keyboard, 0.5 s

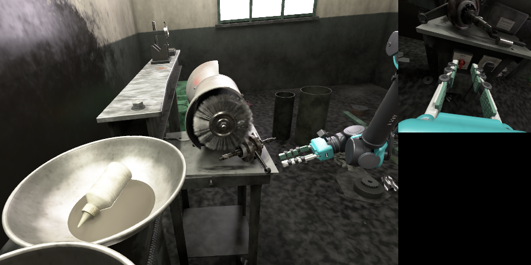R 301 541 769, -94 34 8, 6 -5 100, 34. Camera 1206, -3 46 89, 100 7 0

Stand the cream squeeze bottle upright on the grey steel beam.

> d2 r92 s46 e2 l21
